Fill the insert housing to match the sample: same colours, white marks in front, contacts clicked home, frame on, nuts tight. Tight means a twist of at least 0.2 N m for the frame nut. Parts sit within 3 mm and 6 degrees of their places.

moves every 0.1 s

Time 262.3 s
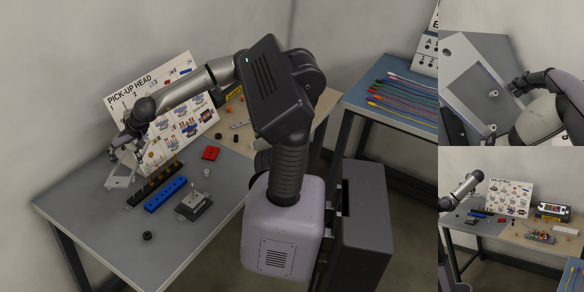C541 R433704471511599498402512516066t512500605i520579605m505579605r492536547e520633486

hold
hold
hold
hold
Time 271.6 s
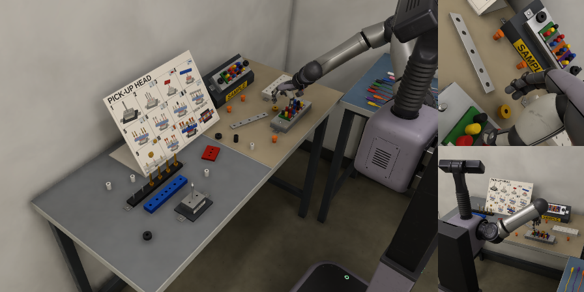C541 R564725577500600502420499560054t513507604i520573605m505576605r492534555e644638557

R434498469t500506500i500495500m500490500
R433499468499498500500i500496500m500495500e438503490
R433499468t500503500i500498500m501500500
R433499469499498501500t500510499i500495500m500498499r500500499
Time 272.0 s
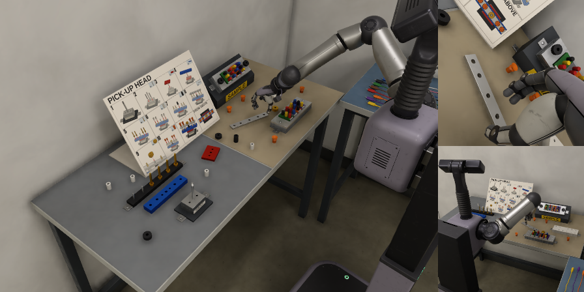C541 R543725567501600501419500558041t513513604i520567605m505567605r492534555e624638554

R433499469t500502500i500498500m500498500r500499500
R433499469500498501500t500498500i500499500m500499500
R433499468500498501500r500500501
R434501468500498501500
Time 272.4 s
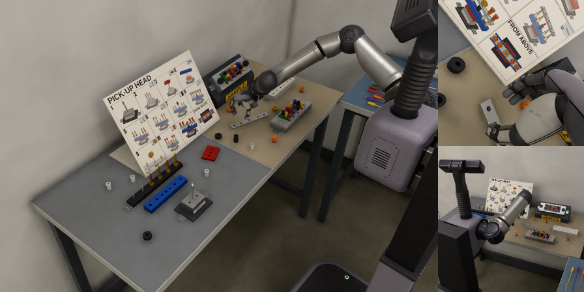C541 R519725557501600501418500557038t513514604i520565605m505566605r492533555e606643547

R434503469499498501500
R444510473
R459519480
R476522488
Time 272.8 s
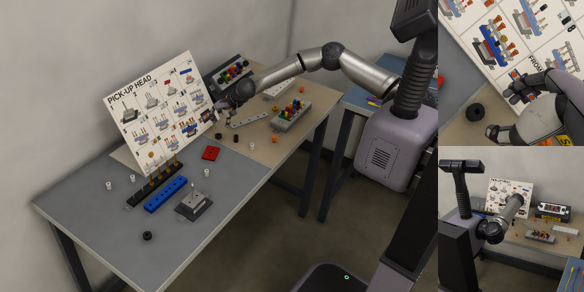C541 R503728549500600500417501555039t513514604i520565605m506566605r492534556e592653538

R489516494
hold
hold
hold
hold
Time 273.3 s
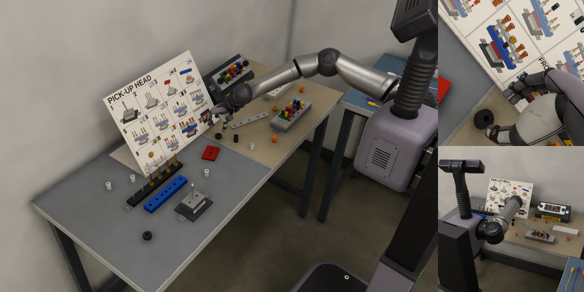C541 R500732548500600500417500555039t513513604i520565605m506566605r492534556e589657536

R501511500501499500500
R501521500
R502528500
R501527499
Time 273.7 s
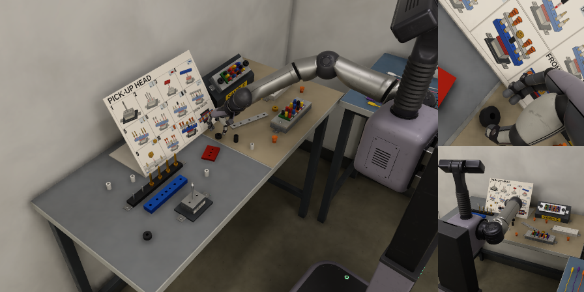C541 R500736548500600500416500555039t513513604i520565605m506566605r492534556e588660535

R501518499
R501510499
hold
hold
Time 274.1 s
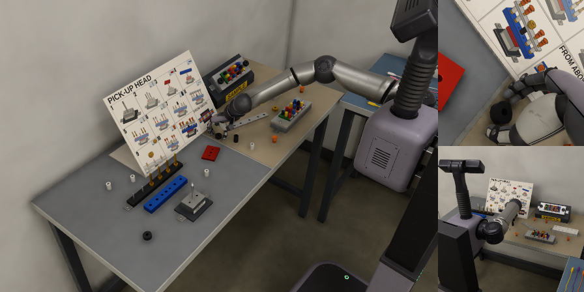C541 R500742548500600500416500555039t513513604i520565605m506566605r492534556e587663535

hold
R500499499
Rt500505500i500495500m500495500
hold
Ri500495500
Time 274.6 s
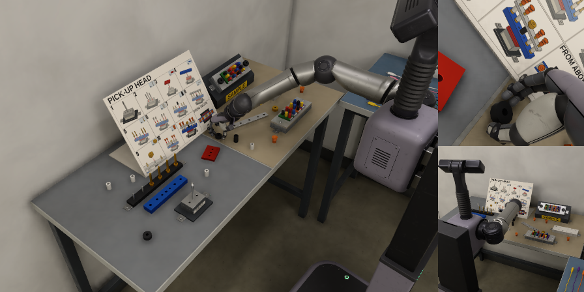C541 R500742548500600500416500555031t513517604i520561605m505562605r492534556e587663535

Rt500504500i500495500m500495500
Ri500495500
Rt500503500i500495500m500495500
Rt500504500i500495500m500495500
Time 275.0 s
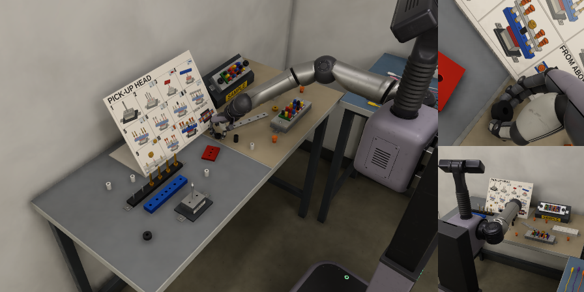C541 R500742548500600500416500555023t513520604i520556605m505557605r492534556e587663535

Ri500495500m500495500
Rt500499500i500499500m500495500
Rt500507499i499497499m500498499r500500499
Rt501516495i499493497m499495497r500500497
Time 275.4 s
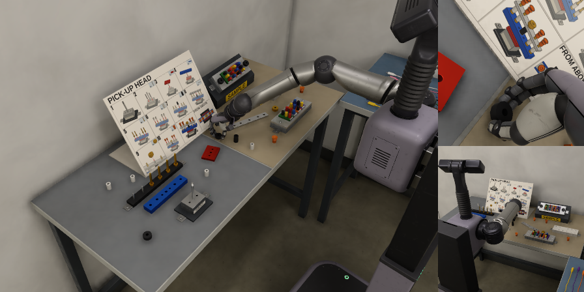C541 R500742548500600500416500555022t513519605i520554606m506554606r492534556e587663535

Rt502524493i499490497m499492496
R500491499t502521493
R500475499t502520493i498489497m500490496r500500498
R505460500r500500498
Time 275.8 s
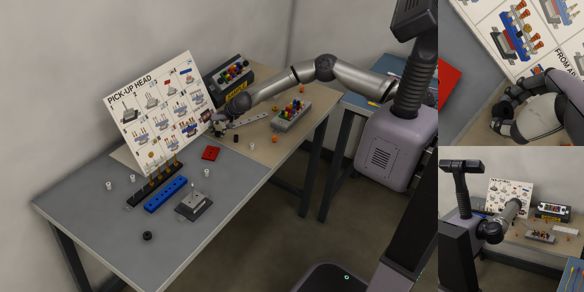C541 R500740548500600500416500555018t513523604i520553605m505554605r492534553e588662535

R512450502500498500500r500500498
R528455506500495500500
R545469511500490500500t502520494r500500498
R561484514500487500500
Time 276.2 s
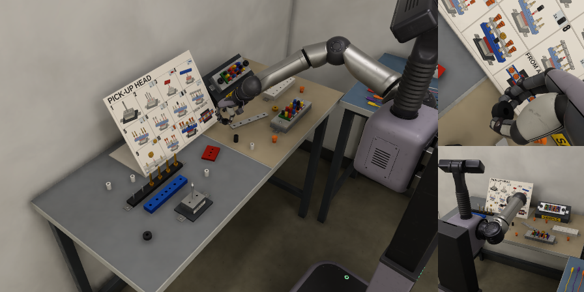C541 R509726551500600501413499549018t513523604i520553605m505554605r492534550e595650541

R570493516500485499500
R574498516499484499500r500501498
R575499515499483499500
R575500515499483500500
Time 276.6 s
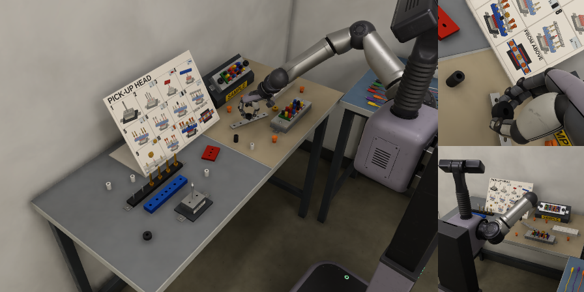C541 R532724557500600501406499534018t513523604i520553605m505554605r492535548e615641552

R575500515499484500500
R571502514499484500500t502520493r500501499
R566504513499485499500
R553511510500488499500
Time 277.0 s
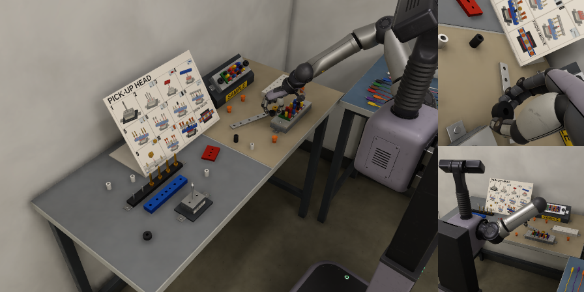C541 R552725561499600500402499519018t513523604i520553605m505554605r492536547e637640557

R535519506500492499500
R518521502
hold
R502507500
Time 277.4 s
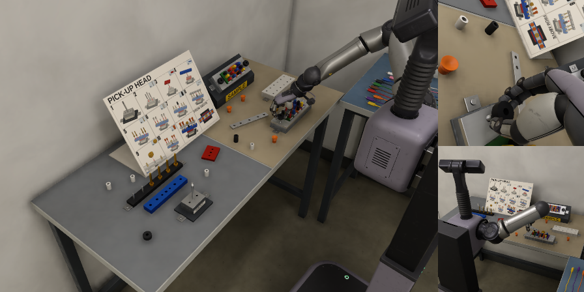C541 R561730563500600500401500512018t513523604i520553605m505554605r492536547e644643559

hold
hold
hold
R501502499499503501500
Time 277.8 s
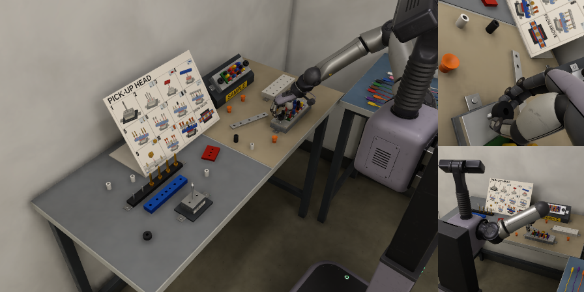C541 R561731564500600500401500512018t513523604i520553605m505554605r492536547e644643559

R501504499497505502500
R502507499497505502500
R501508499
hold
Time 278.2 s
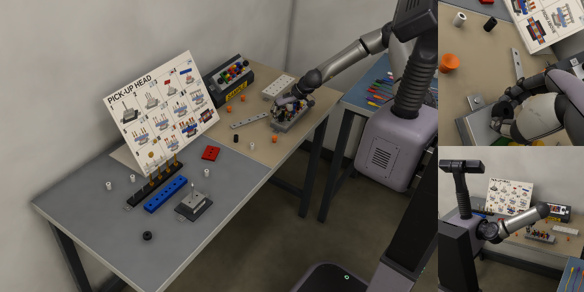C541 R561733563498600497401499517018t513523604i520553606m505554605r492536547e645645560

hold
hold
hold
R500500499502506498500
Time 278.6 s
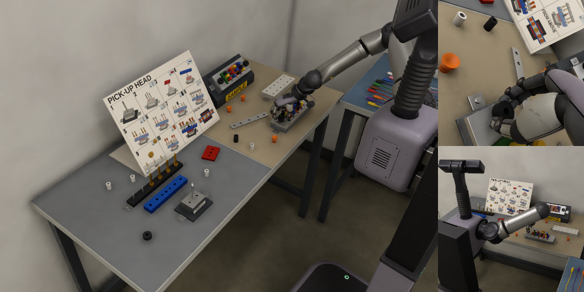C541 R561733563498600497401498517018t513523604i520553606m505554605r492536547e645645560

R499499499503515497500e506513504
R499500499502533497500
R499499500502552498500e497524507
R499499501501565500500
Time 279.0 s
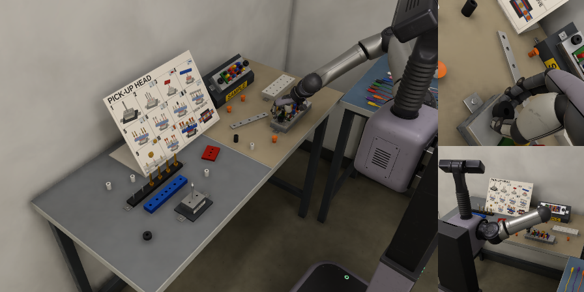C541 R561733563501600499410502543018t513524604i520553606m505555605r492536547e646650561

R500499501502572501500
R500499501502574501500
R500499500502574500500e444505494
R501499500502574500500
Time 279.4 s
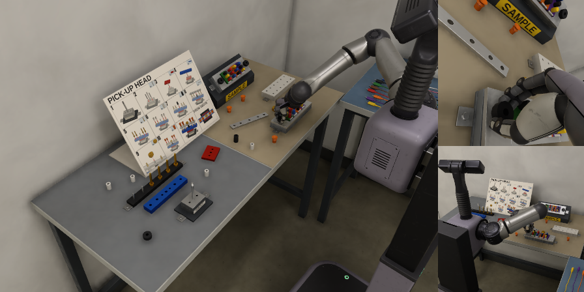C541 R561733564500600499477501597018t513522604i520552605m505554605r492536547e632652561

R501499499501574500500
R501499499501573500500
R501499498501573499500
R501499498501573499500
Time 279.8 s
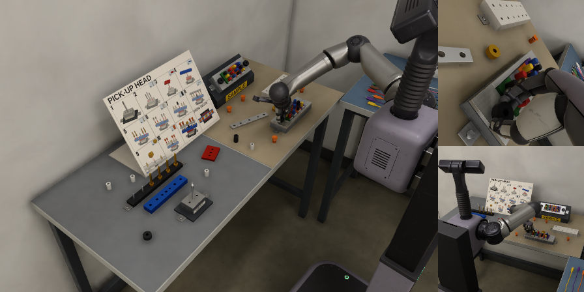C541 R561733564500600500555500583018t513522604i520552605m505554605r492536547e617656557

R501499498500573499500
R501499497500573500500e472513487
R501499497500573500500
R500499497501573500500
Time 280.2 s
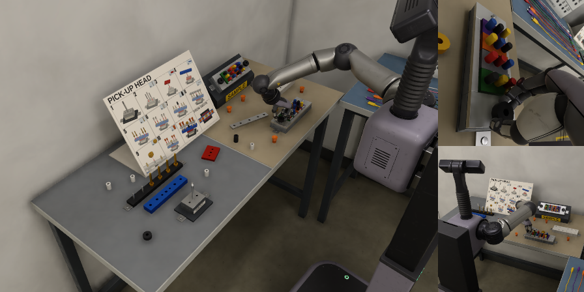C541 R561733564500600500596500527018t513522604i520552605m505554605r492536547e607661553

R500499497500573500500
R500499497500573500500
R499499497500573500500
R499499497500573500500
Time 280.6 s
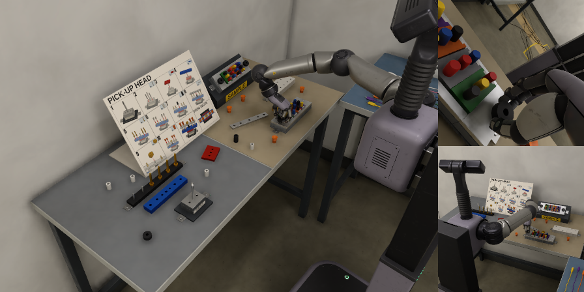C541 R562734564500600500580500441018t513522604i520552605m505554605r492536547e606667553

R499499498500573500500t500516495i499493497m500493497
R499499498500573500500t500505499i500497499m500498499
R498499498500570500500t500499500i500501500m500501500
R498499498499557500500t500498500i500502500m500502500
